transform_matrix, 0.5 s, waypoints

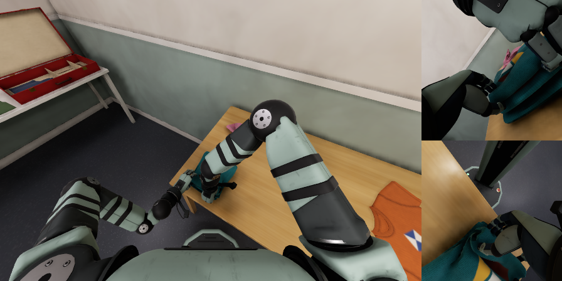R 343 -17 66, 50 -27 -82, -72 40 -57, 35, tips 13 16 105, 18 63 105, 3 63 105, -10 63 102. L 402 90 67, 49 -28 -82, -74 36 -57, 35, tips 13 -16 104, 17 -63 105, 3 -63 105, -10 -63 102. Base. Head 0 52. Camera 129 2 733, 61 0 -79, 0 -100 0
right matrix: -0.481 -0.718 0.503 0.343 -0.877 0.397 -0.271 -0.017 -0.005 -0.572 -0.821 0.066; gripper: 0.035; thumb: 0.013 0.016 0.105; index: 0.018 0.063 0.105; middle: 0.003 0.063 0.105; ring: -0.010 0.063 0.102
left matrix: -0.454 -0.742 0.493 0.402 -0.890 0.361 -0.278 0.090 0.029 -0.565 -0.824 0.067; gripper: 0.035; thumb: 0.013 -0.016 0.104; index: 0.017 -0.063 0.105; middle: 0.003 -0.063 0.105; ring: -0.010 -0.063 0.102
base: 0.000 0.000 0.000
head: 0.000 0.908

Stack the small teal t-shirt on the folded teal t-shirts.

right matrix: -0.481 -0.723 0.496 0.334 -0.877 0.396 -0.272 -0.012 0.001 -0.566 -0.825 0.073; thumb: 0.013 0.015 0.105; middle: 0.003 0.064 0.105
left matrix: -0.455 -0.748 0.484 0.393 -0.890 0.365 -0.273 0.096 0.027 -0.555 -0.831 0.074; gripper: 0.034; index: 0.017 -0.064 0.106
